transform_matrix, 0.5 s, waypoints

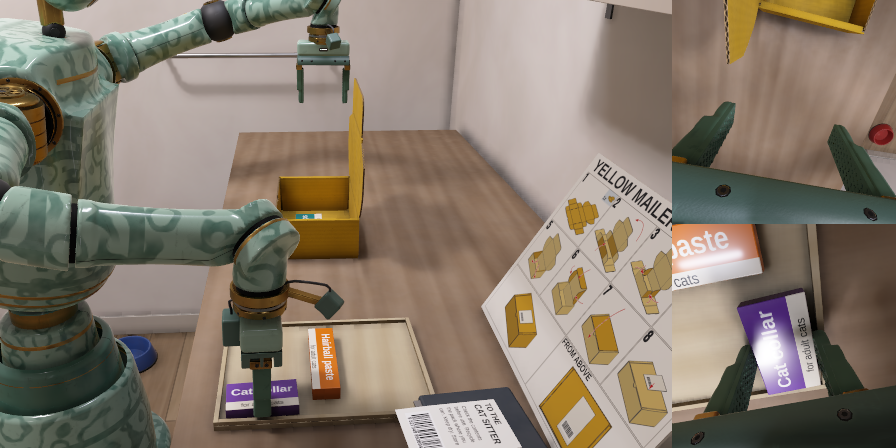R 448 -508 28, -2 -2 -100, 4 -100 2, 51. L 585 243 235, -1 1 -100, -100 6 1, 85. Base. Camera 473 -1164 542, 9 91 -40, 100 -10 1
right matrix: 0.999 0.036 -0.024 0.448 0.035 -0.999 -0.023 -0.508 -0.025 0.022 -0.999 0.028; gripper: 0.051
left matrix: -0.060 -0.998 -0.005 0.585 -0.998 0.060 0.009 0.243 -0.009 0.006 -1.000 0.235; gripper: 0.085
base: 0.000 0.000 0.000

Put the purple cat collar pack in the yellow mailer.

right matrix: 0.992 0.121 -0.028 0.453 0.121 -0.992 -0.023 -0.491 -0.030 0.020 -0.999 0.088; gripper: 0.048
